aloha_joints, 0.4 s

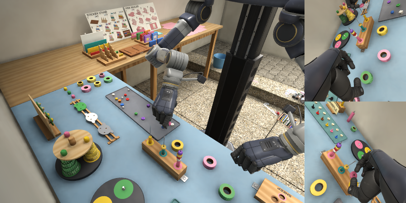R joints 11 52 -63 86 27 -75 31, 539 40 958, 2 1 -100, 89 45 2, 6, tips 18 31 107, 18 61 108, 7 44 67, -9 41 59, -21 41 53. L joints 76 51 -70 89 78 -78 -47, 473 321 942, 2 -2 -100, -66 75 -3, 13, tips 18 -27 107, 17 -67 108, 7 -44 74, -10 -40 66, -21 -39 59. Torso joints 631. Base. Camera 907 356 1444, -53 -58 -62, -74 67 0
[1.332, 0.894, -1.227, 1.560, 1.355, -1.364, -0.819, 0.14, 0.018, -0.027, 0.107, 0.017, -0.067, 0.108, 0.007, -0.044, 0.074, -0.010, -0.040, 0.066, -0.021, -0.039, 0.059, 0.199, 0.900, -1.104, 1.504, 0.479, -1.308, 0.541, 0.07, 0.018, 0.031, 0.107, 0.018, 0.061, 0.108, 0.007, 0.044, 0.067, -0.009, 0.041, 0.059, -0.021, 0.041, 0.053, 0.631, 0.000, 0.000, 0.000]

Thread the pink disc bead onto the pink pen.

[1.332, 0.895, -1.227, 1.563, 1.356, -1.366, -0.817, 0.14, 0.018, -0.027, 0.107, 0.018, -0.067, 0.108, 0.007, -0.044, 0.074, -0.010, -0.040, 0.066, -0.021, -0.039, 0.060, -0.095, 1.052, -1.030, 1.145, 0.499, -1.196, 0.583, 0.00, 0.018, 0.034, 0.105, 0.019, 0.057, 0.107, 0.007, 0.045, 0.066, -0.010, 0.041, 0.059, -0.021, 0.041, 0.053, 0.630, 0.000, 0.000, 0.000]
